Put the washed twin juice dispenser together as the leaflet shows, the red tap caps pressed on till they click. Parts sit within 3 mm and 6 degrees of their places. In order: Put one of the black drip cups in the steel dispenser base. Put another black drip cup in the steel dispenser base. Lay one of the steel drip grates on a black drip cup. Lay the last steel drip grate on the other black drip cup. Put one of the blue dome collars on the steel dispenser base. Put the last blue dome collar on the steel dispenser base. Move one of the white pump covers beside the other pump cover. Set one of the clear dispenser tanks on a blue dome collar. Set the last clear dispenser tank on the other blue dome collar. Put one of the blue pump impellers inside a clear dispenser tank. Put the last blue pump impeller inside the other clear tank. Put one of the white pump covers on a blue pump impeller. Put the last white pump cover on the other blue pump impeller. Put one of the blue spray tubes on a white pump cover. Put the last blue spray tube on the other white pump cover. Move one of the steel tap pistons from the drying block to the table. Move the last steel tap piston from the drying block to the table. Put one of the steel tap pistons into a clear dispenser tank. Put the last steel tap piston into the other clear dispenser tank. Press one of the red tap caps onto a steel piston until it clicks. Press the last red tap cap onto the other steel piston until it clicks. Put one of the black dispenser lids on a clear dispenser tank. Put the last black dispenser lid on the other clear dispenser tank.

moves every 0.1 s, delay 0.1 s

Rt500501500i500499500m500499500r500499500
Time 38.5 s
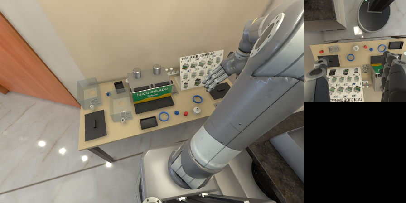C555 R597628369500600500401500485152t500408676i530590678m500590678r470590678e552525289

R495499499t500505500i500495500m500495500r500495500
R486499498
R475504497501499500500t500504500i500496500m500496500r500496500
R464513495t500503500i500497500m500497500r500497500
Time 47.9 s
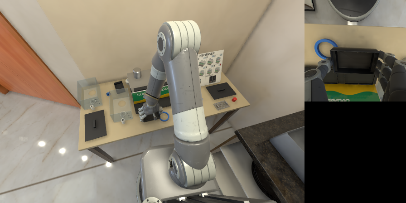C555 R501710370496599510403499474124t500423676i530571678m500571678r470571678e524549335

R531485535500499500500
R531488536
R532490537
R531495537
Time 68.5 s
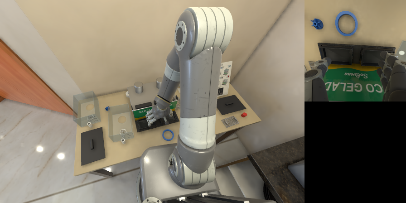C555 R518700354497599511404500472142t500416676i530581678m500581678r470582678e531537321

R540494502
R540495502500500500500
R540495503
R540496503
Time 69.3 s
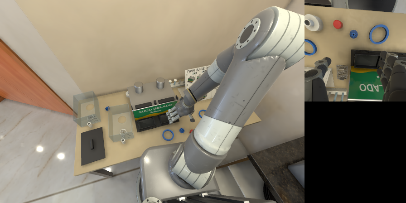C555 R555696356496599510404499470142t500416676i530581678m500581678r470582678e566537311

R552499503
R553499503
R553500502499500500500
R554500502
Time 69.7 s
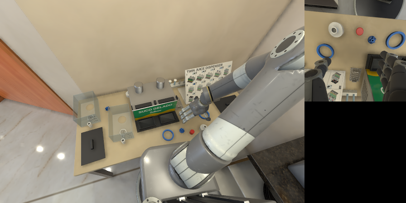C555 R578696357496599509405499470142t500416676i530581678m500581678r470582678e583541303

R554501502
R553502502500499499500
R553503502
R553504502
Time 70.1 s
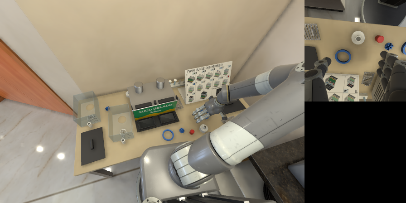C555 R603697358496600509405499469142t500416676i530581678m500581678r470582678e596548296

R553504502500500500500
R553505501
R553506501500499499500
R552508501
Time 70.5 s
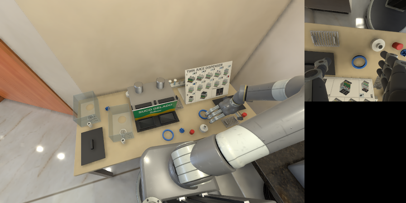C555 R626699359495600509405498468142t500416676i530581678m500581678r470582678e607557291

R552509501
R551512501
R548514501500500500500
R538515500
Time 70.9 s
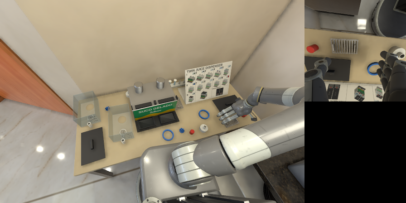C555 R649704359495600508405497467142t500416676i530581678m500581678r470582678e616570290

R524515500500499499500
R511510500
R503504500
hold
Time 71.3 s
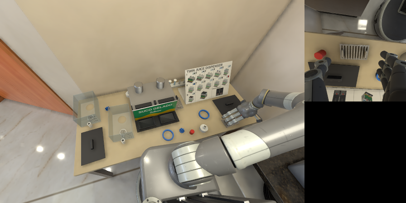C555 R656709359495600508406498467142t500416676i530581678m500581678r470582678e619576291

hold
hold
hold
R500506501t500506500i500494500m500494500r500495500
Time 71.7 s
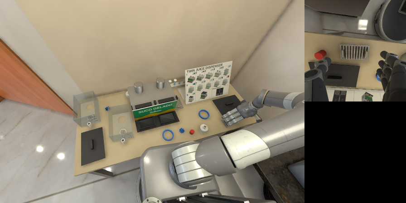C555 R656709359495600508406498467142t500416676i530581678m500581678r470582678e619575291

R500512501t500513500i500488500m500488500r500489500
R500515501i500488500m500488500r500489500
R500515501t500508500i500495500m500495500r500491500
R500518500t500505500i500496500m500496500r500496500
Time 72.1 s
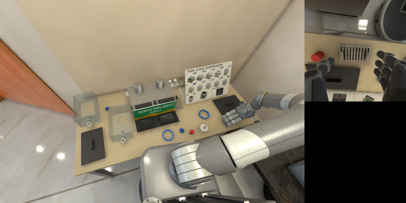C555 R656715360495600508406498467118t500428676i530569678m500570678r470570678e620580293

R500519500t500498500i500498500m500498500r500499500
R500516500t500504501i500493500m500492500r500495500
R500511500t500502500i500499500m500498500r500498500
Rt500507500i500496500m500496500r500496500
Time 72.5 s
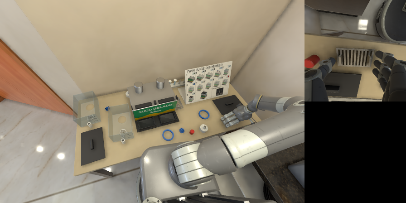C555 R656722360495600508406498467111t500430677i530565678m500564678r470566678e622585294

R500501500t500501499i500502500m500502500r500501500
hold
Ri500502500
Rt500507500m500489500
Rm500485501
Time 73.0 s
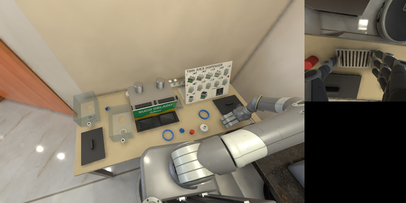C555 R656723360495600508406498467108t500433676i530566678m500564678r470566678e622585294

Rm500485501
Rm500486500
Rt500506499m500486499
Rt500509499m500486499
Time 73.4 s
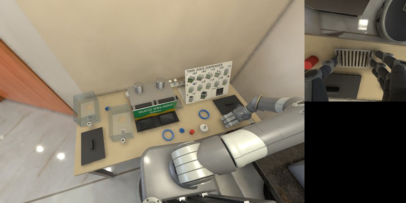C555 R656723360495600508406498467094t500435676i530566678m500552679r470566678e622585294

Rt500512499
Rt500516500
Rt500519500
Rt500521500
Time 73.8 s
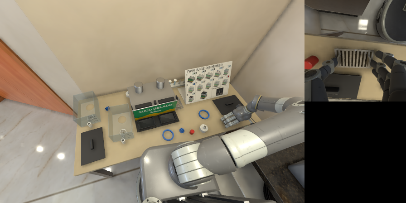C555 R656723360495600508406498467093t500439675i530566678m500555679r470566678e622585294

hold
hold
R496491500
R490482500
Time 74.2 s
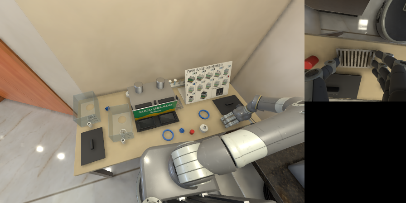C555 R655721360495600508406498467092t500443676i530566678m500558679r470566678e621583294

R478477500
R465476500
R457478501500501500500
R453481501e482471501
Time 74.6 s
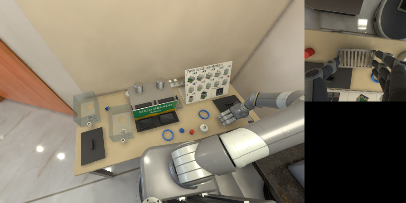C555 R642711360496600509405499467092t500443676i530566678m500559679r470566678e615570294

R452484500
R452485500
R451487500500501501500
R450488500
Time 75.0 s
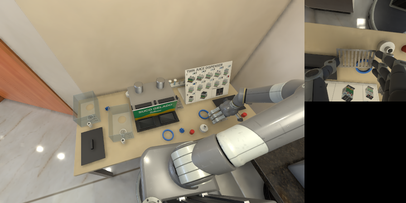C555 R620704360496600509405499468092t500443676i530566678m500559679r470566678e606558296

R450489500499501501500
R449490501
R450492501
R450492500500501500500
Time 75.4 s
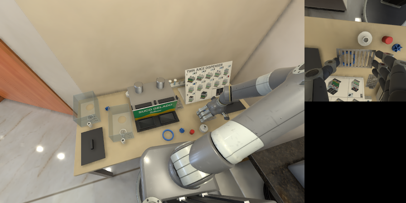C555 R597700360496600508405499469092t500443676i530566678m500559679r470566678e594548301

R450493500
R449494500
R449495500500500501500
R449495500500501501500
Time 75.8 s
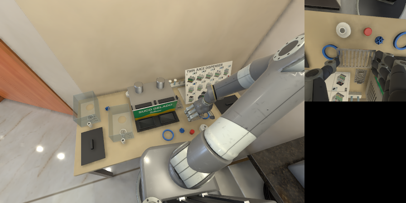C555 R574697360496600509404499471092t500443676i530566678m500559679r470566678e580542307

R449497501
R449498501
R449500500
R450503500500501501500
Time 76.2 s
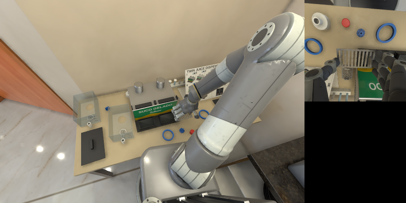C555 R551696360496600509404499472092t500443676i530566678m500559679r470566678e565538314

R451507500e472502520
R456510501e477506521
R470514500500500500500e480509521
R483515499e483509518
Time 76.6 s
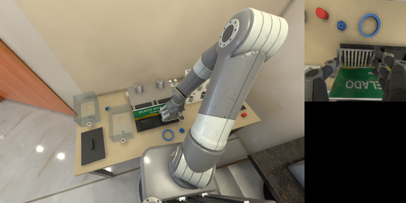C555 R533701360496600509404499473092t500443676i530566678m500559679r470566678e553540323

R493509500e490505510
R499502500e497501502
Re501500499
hold
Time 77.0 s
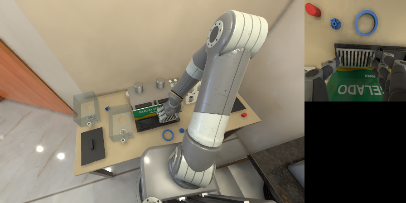C555 R531704360496600509404499473092t500443676i530566678m500559679r470566678e550542326

R500501501500500501500
R500506505502500503500
R501512508504500505500
R500514508504500504500
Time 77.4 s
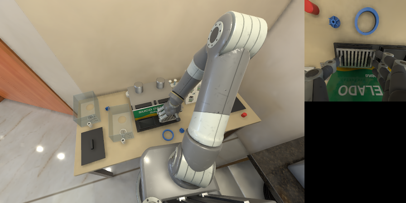C555 R531707362492599512404495473092t500443676i530566678m500559679r470566678e550544328

R500511506503500503500
R502507502
R504504499
R502503499498500498500
